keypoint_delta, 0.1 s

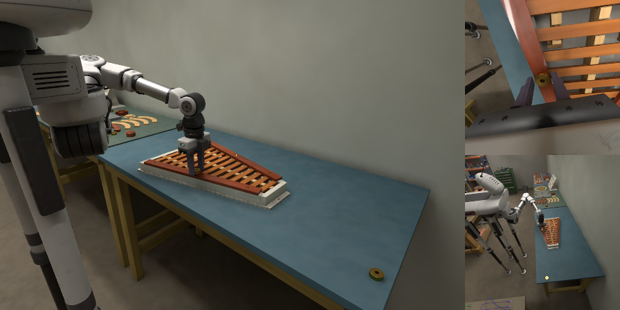R -126 398 820, 0 100 0, 57 0 82, 35. Base. Camera 468, 0 39 92, 100 1 0

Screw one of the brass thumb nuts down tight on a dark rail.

R500500500520500529480500471 B500500500
